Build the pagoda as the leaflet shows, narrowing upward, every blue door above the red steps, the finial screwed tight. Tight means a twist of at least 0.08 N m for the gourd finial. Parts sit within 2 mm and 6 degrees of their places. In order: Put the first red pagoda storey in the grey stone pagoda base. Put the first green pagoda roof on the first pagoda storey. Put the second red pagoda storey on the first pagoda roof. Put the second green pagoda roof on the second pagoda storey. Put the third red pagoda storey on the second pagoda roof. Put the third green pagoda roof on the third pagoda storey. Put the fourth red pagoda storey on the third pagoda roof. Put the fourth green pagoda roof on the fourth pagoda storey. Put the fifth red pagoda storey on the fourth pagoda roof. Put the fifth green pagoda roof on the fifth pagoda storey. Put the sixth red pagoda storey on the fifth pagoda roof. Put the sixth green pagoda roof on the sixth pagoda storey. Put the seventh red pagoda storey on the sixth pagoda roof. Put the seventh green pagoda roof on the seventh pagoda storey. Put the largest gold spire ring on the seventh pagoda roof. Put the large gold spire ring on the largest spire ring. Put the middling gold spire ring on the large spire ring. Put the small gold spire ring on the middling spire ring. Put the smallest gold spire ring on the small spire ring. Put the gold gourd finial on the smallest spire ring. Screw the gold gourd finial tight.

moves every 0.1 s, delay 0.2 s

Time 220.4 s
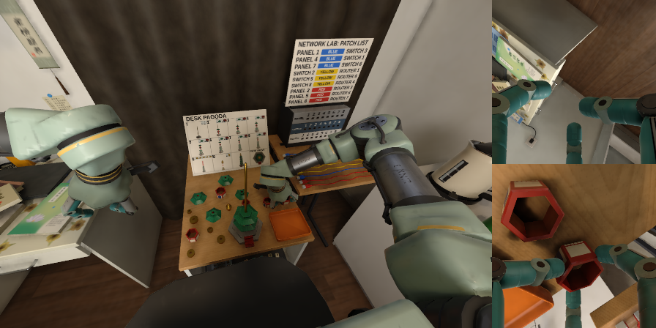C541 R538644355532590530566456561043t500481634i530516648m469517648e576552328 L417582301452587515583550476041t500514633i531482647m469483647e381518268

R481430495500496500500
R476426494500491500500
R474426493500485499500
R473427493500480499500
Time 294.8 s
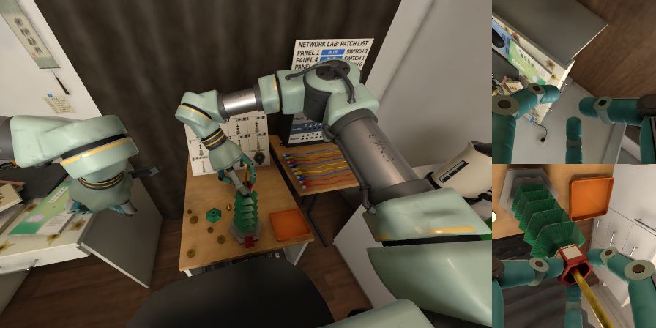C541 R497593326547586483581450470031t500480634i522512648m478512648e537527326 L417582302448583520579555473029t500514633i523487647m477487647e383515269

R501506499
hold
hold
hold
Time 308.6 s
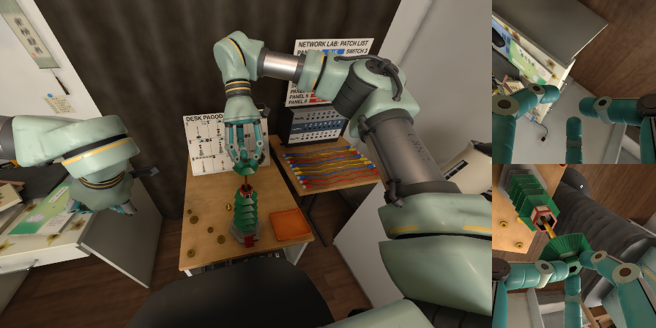C541 R497569325511587451518450415015t500485633i515507650m485507649e556527327 L416582302448583520578556473029t500514633i523487647m477487647e383515269

R501542498
R501529498
R500516498
R500510498
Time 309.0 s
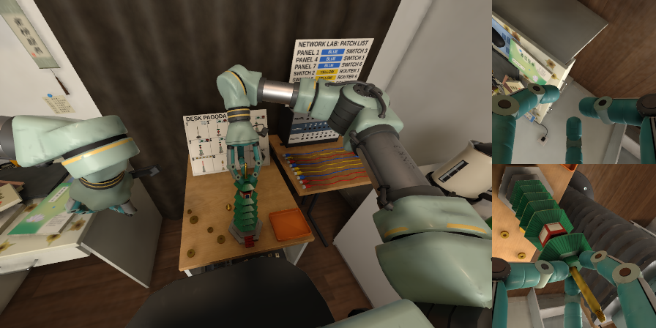C541 R497586325511587451518450415015t500485633i515507650m485507649e557540330 L416582302448583520578556472029t500514633i523487647m477487647e383515269

R500505499
hold
hold
hold
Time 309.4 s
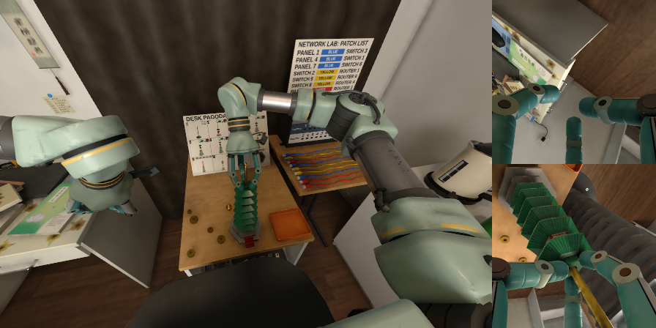C541 R497590325511587451518450415015t500486632i515507650m485507649e557542331 L416582302448583520578556473029t500514633i523487647m477487647e383515269

Ri507504500m493504500
Ri506503499m494503499
Ri506503499m494503499
Ri507504500m493504500
Ri504503501m496503501
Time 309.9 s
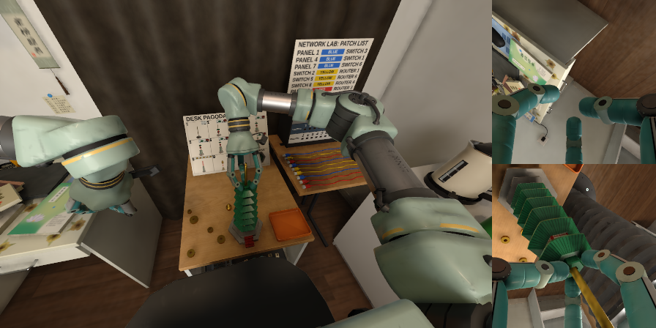C541 R497590325511587451518450415022t500486632i519509649m481509649e557542331 L416582302448583520578556473029t500514633i523487647m477487647e383515269

hold
Ri500500501m500500501
hold
hold
hold
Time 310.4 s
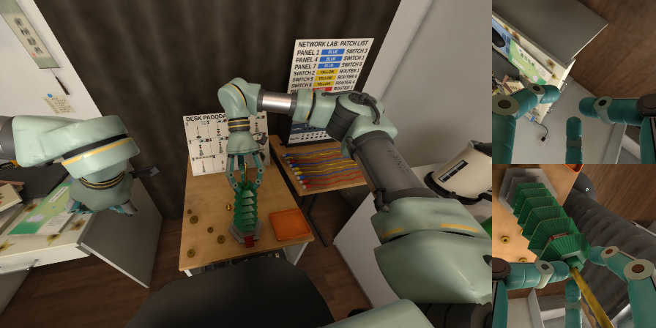C541 R497590325511587451518450415029t500486632i523512650m477512650e557542331 L416582302448583520578556473029t500514633i523487647m477487647e383515269

hold
R500498498
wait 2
R499488502i500501499m500501499
R498479509i501502498m499501498
R496475526i502503498m498502498
R494484541501502500500i501502498m499502498
R497510547501507500500
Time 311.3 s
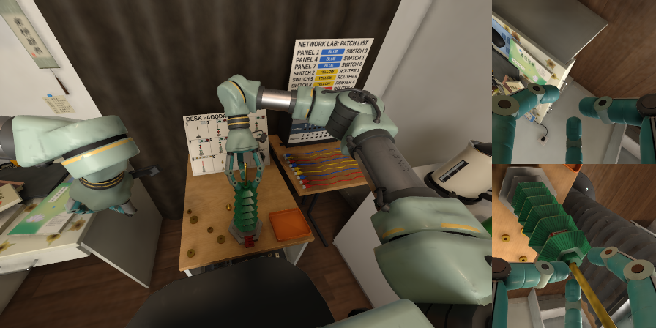C541 R497586327511587451518450415029t500486632i523513649m477512648e555537330 L416582302448583520578556472029t500514633i523487647m477487647e383515269

R501537542501515500500
R507557531500524500500
R510562523501532501500
R512560517501538501500
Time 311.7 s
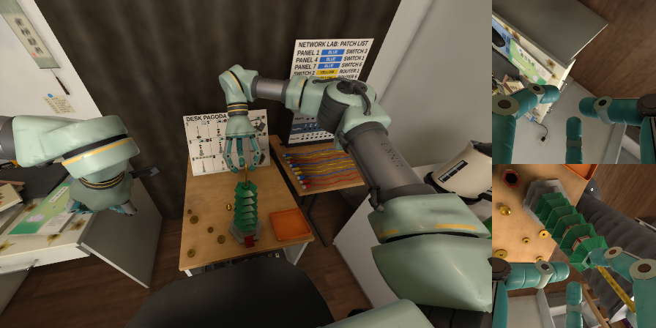C541 R495590342506587451509450414031t500486632i524514647m476514647e551541331 L417582302448583520578556473029t500514633i523487647m477487647e384515269

R511558513501541501500e540562497
R510558511501542500500
R509559511501541500500
R508559510501538500500
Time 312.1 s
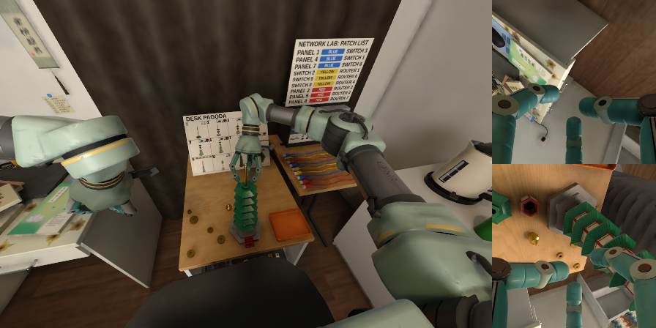C541 R498609348487587452477451416031t500486632i524514647m476514647e560556331 L416582302448583520578556472029t500514633i523487647m477487647e383515269

R506557508501534500500
R504549504500525500500
R502539501500517500500
R501524500
